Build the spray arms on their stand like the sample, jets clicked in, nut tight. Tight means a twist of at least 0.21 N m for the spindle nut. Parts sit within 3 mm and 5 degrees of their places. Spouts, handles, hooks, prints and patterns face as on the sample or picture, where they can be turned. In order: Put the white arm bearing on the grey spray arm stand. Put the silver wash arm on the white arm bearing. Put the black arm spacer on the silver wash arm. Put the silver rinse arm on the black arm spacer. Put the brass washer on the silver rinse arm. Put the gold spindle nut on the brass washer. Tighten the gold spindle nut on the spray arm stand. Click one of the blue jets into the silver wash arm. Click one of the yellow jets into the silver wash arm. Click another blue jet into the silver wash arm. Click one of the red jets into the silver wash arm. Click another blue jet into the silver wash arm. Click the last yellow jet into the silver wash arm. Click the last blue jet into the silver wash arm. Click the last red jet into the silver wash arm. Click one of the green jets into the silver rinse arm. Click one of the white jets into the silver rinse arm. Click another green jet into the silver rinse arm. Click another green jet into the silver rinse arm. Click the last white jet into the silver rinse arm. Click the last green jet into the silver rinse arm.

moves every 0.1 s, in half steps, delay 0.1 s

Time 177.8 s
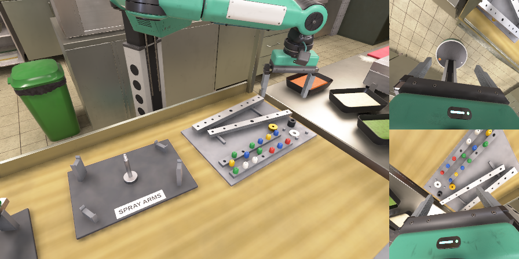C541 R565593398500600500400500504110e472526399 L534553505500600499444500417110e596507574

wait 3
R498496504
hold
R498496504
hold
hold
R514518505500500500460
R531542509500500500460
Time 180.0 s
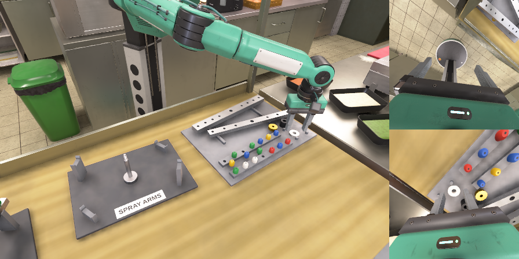C541 R587631403500600500400500504046e498549414 L534553505500600499444500417110e596507574

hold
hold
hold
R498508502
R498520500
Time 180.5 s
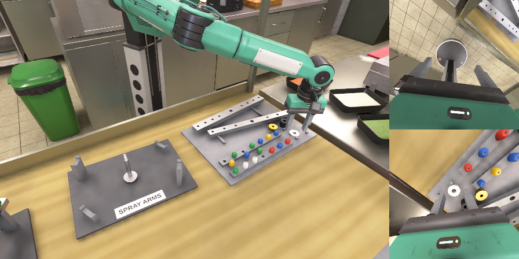C541 R587632403500600500400500504046e498550414 L534553505500600499444500417110e596507574

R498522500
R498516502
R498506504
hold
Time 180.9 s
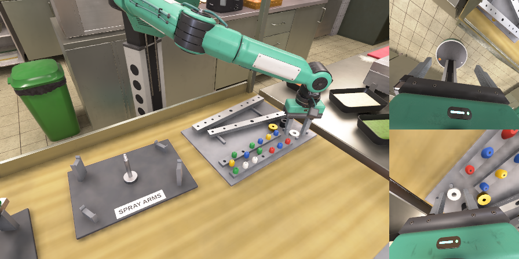C541 R587636403500600500400500504046e498552415 L534553505500600499444500417110e596507574

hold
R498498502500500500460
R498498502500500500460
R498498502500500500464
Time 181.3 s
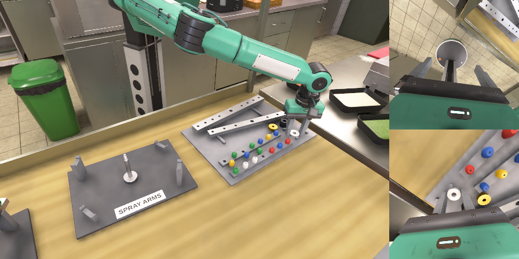C541 R587636403500600500400500504031e498552415 L534553505500600499444500417110e596507574

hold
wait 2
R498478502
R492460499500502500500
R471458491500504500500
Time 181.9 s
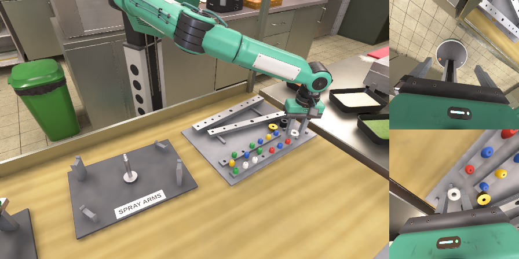C541 R587633403500600500400500504030e497549414 L534553505500600499444500417110e596507574

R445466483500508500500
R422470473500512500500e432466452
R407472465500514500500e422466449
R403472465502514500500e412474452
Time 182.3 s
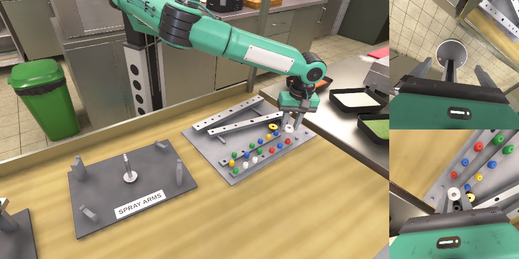C541 R574626398501600499401501511030e482542402 L534553505500600499444499417110e596506574

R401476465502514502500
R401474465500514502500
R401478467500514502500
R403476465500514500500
